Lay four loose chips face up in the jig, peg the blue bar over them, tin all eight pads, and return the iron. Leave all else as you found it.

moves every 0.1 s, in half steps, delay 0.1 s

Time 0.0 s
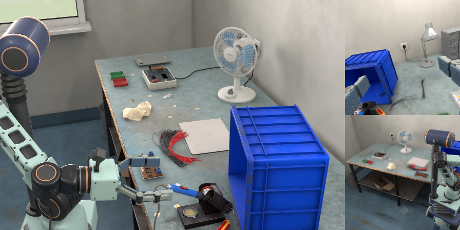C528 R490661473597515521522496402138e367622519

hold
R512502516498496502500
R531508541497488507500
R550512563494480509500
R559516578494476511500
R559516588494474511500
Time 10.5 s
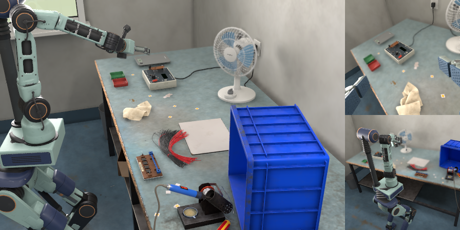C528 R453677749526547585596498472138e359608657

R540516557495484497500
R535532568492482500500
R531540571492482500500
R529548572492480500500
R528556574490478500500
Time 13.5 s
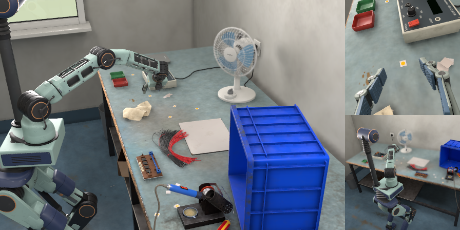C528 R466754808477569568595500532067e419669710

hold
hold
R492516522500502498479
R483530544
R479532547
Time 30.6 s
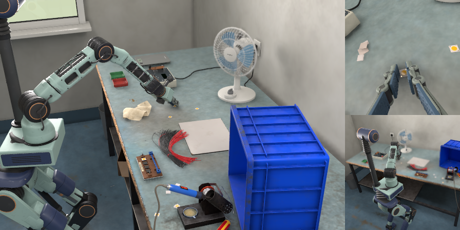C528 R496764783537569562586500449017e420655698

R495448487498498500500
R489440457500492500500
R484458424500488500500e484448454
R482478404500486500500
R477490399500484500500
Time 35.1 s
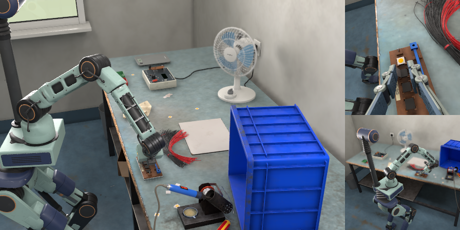C528 R464759642482570569597500526024e425649631

R500500500
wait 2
R502494500
R504488501
R504488501
R504492501
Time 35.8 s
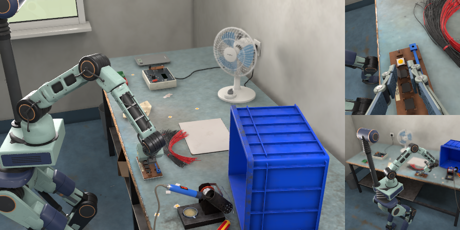C528 R464757642482570569597500526024e425648631

R506496501
hold
R503500504
R502500502
hold
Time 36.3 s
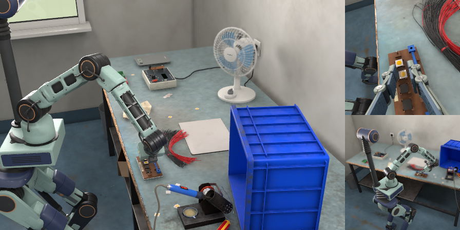C528 R465756642482570569597499526024e425648631

hold
R500500500
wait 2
R496504499
R491508498
R491510498
R496508499
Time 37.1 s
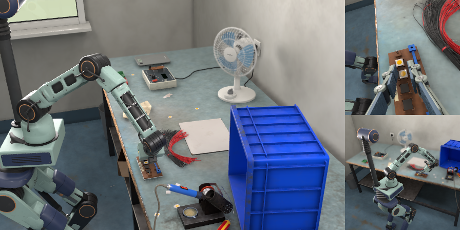C528 R464757642482570569597500526024e425649631

R496506499
R496502499
R496500499
R496500499
hold
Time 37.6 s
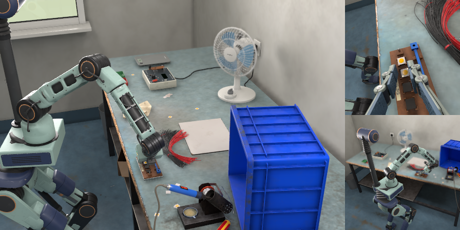C528 R463758642482570569597499526024e425648631

hold
R502500502
R504500501
hold
hold
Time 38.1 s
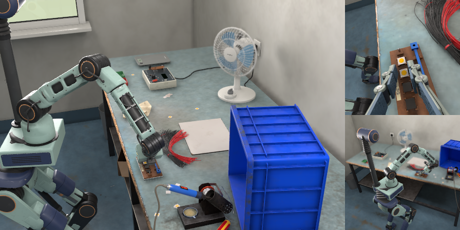C528 R463758642482570569597500526024e425649631

hold
R512494526502506500520e502494518
R524490556502512500500e498484531
R536488582500516500500
R543488597500520500500
R545484599502522500500
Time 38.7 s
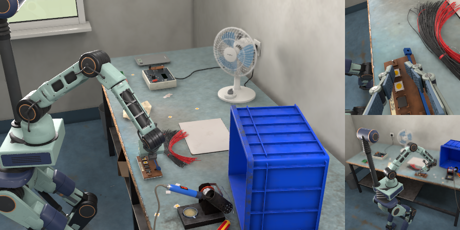C528 R468757651487570571598499518041e424646636

R542484593500522500500
R542484593500522500500
R542486595500522500500
R542488595502520500500
R542488595502520498500
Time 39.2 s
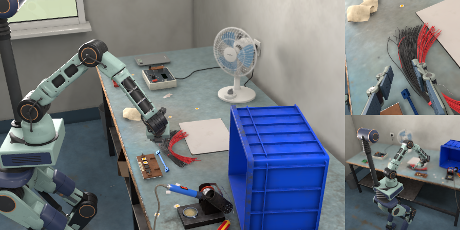C528 R481753680502569572600500497044e422640649

R540490594500522498500
R540492594500522500500
R542494595502522500500
R544496595502522500500
R540498596500522500500e498502549
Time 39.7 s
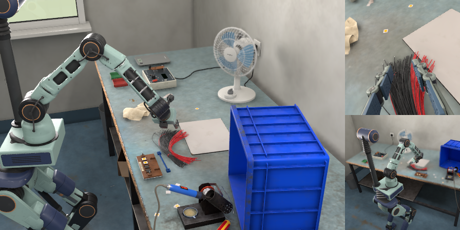C528 R492751706516569570597500477044e421638660

R540500596500522498500e499506553
R542502595500522498500
R544502593500522498500
R542504595500522500500
R540506596500522500500
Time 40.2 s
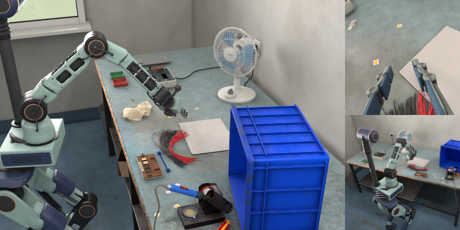C528 R503751729529569566592500460044e421641672

R542506595502520498500
R542508593502520498500
R542508591500522498500
R538506586500520498500
R530504565500514498500
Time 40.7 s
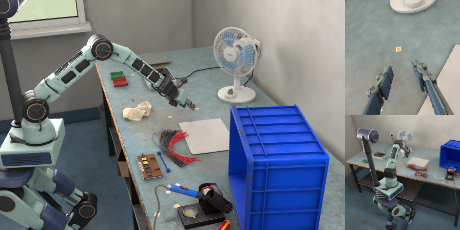C528 R515753757542569559581500442044e422651691

R521502541500510498500
R512500520
hold
hold
hold
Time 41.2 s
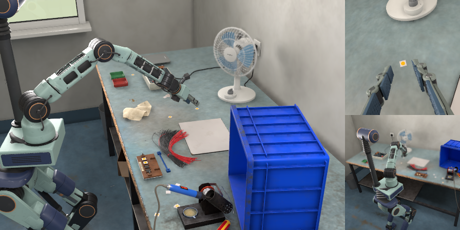C528 R519754765545569556578500437044e421655696

R509508512500500500479
R517520523
R523528532
R525528532
R520522527
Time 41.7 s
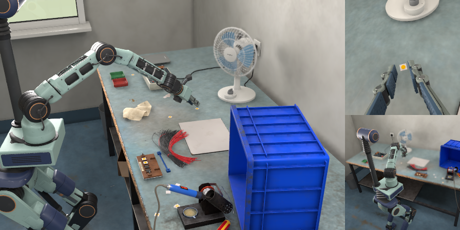C528 R523758770545570556578500437023e423664701

R514516518502500500500
R506514509
R500518502
R500514500
R502510500
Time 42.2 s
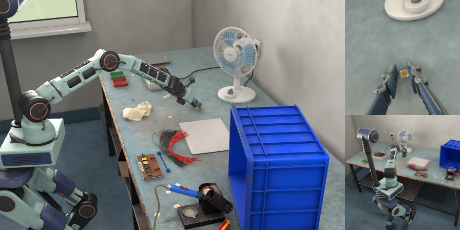C528 R525763773545569557578500437023e425669702

R502506500
hold
hold
hold
R500504500500500500492
hold
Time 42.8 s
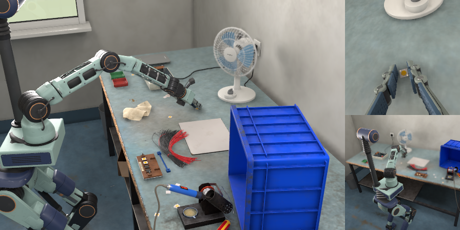C528 R525763773545569557578500437023e425670702

hold
R498502500
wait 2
R497472496
R493444485498496500500
R482436455500490500500
